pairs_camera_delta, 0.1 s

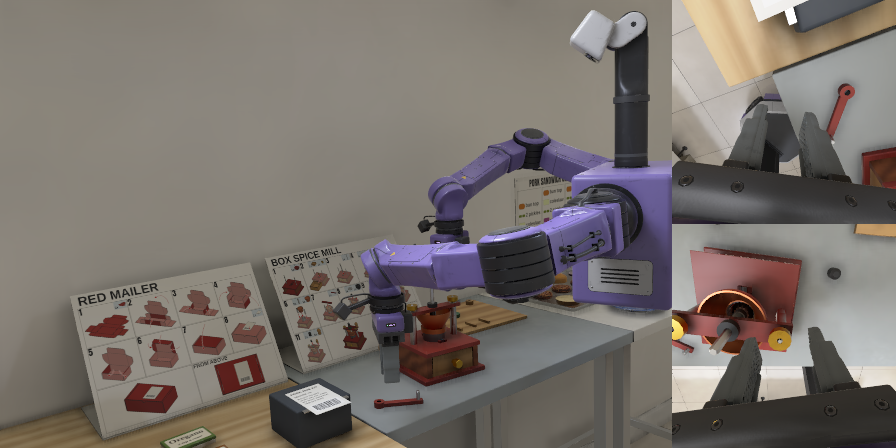R 276 141 1479, 7 99 14, 71 -15 69, 48. L 103 281 1177, 6 99 15, -6 -14 99, 34. Base. Camera 568, -7 -99 -15

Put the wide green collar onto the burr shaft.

R: position x=+10 y=-11 z=+51 rotation rx=-0.2 ry=-3.5 rz=-0.5 | L: position x=+0 y=+0 z=+0
